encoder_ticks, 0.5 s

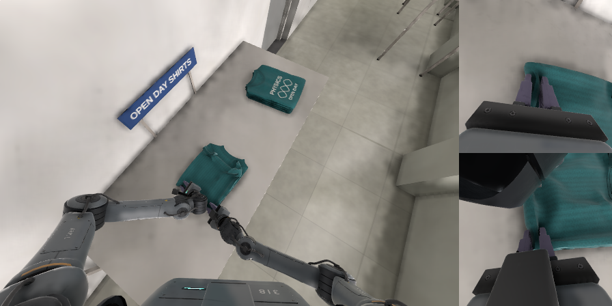R joints -4 18 -72 96 20 -35 -5, 249 99 824, 46 51 -73, 83 -54 16, 19. L joints 37 37 -106 98 10 -93 -35, 356 248 824, 48 54 -69, 83 -53 16, 19. Torso joints 571. Base. Head 2 69. Camera 216 2 1679, 36 1 -93, 3 -100 0
2000,2258,1223,3142,2277,1644,1995,19,2465,2468,844,3160,2161,986,1654,19,571,0,0,2048,2069,2830

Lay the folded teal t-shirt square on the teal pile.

2002,2264,1231,3141,2262,1644,2006,8,2454,2466,868,3154,2155,989,1638,7,571,0,0,2048,2069,2830
